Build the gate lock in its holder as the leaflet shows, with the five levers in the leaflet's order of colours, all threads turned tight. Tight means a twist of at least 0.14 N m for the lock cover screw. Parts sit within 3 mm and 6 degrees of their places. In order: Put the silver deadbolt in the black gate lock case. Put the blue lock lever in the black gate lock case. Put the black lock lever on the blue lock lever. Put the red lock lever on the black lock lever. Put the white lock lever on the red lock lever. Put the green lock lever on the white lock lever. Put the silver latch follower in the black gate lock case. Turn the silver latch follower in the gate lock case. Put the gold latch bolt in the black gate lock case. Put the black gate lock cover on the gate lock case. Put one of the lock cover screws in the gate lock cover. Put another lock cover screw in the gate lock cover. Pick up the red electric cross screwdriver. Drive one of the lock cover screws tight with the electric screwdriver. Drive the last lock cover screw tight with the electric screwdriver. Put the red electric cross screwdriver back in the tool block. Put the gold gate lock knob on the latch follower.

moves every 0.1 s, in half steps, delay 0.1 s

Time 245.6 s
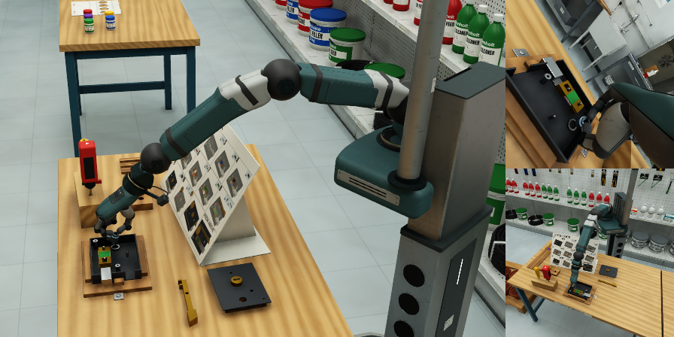C529 R422754622496599516408502461003t517532608i519556608m506545563e524654642

R496506502489522479500
R496506502489524479500
R496506502491524480500
R497506503492522482500
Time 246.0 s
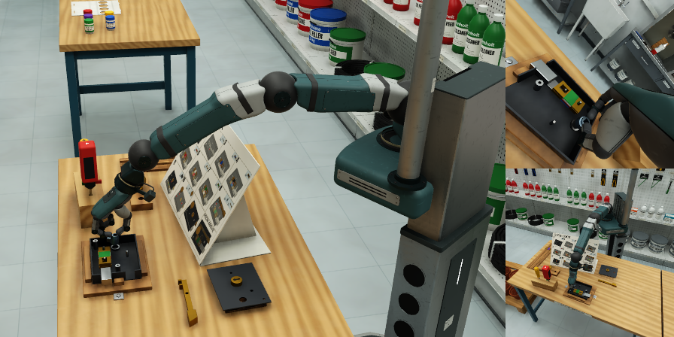C529 R422755622513599507404514477003t517532608i519556608m506545563e522662643

R499506503494520485500
R501502502496512491500
R500500500
hold
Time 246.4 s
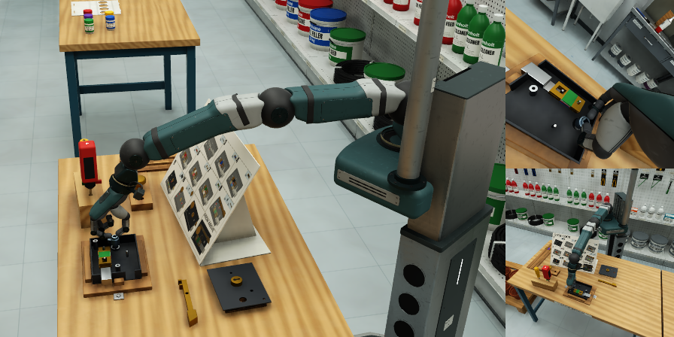C529 R422756622523597501403523487003t517532608i519556608m506545563e521673643

hold
R500504500i502489494
R500506500
R500508500
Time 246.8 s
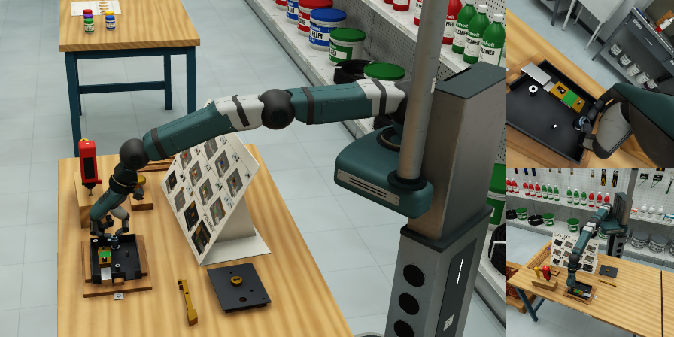C529 R422757622523597501404523487003t517532608i518556608m506545563e521674643

R500506500
R501506502
hold
hold
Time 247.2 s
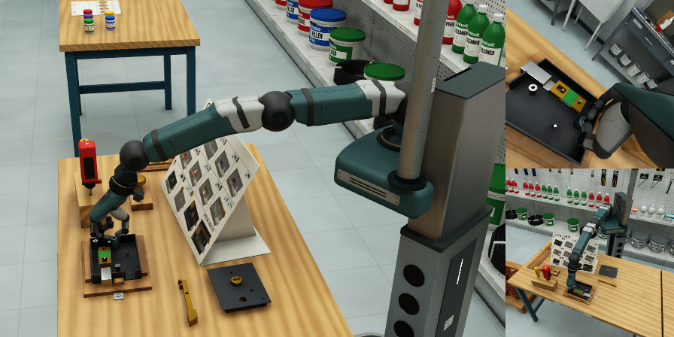C529 R422757623522597501403522487003t517533607i518557609m506545563e521675643

R502506499
hold
hold
R502504499
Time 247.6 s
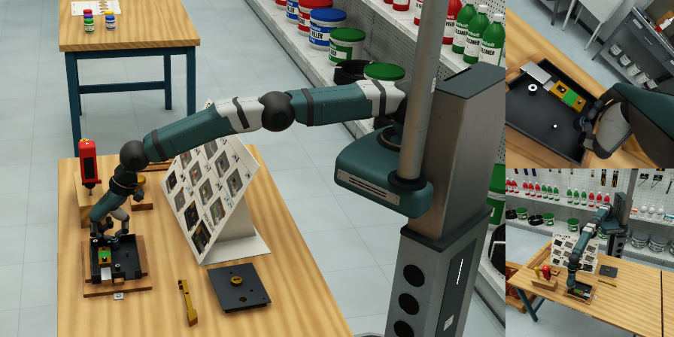C529 R422757622522597501403522487003t517533607i518557609m506545563e521675643

R503502501
hold
R501500502
R500500500503494501500
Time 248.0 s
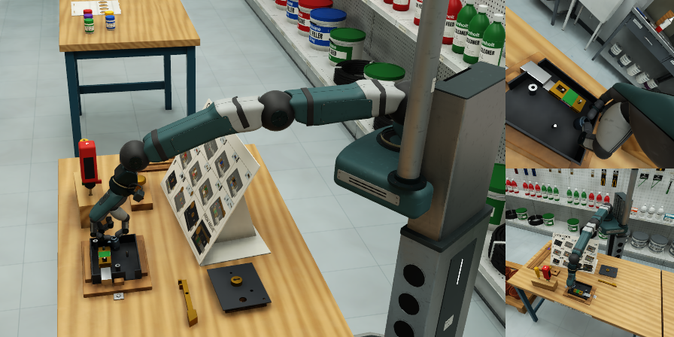C529 R422757623523597501403523487003t517533607i518557609m506545563e521675643

R500500500504490505500
R502500499504488505500
R504502498504488505500
R502504499
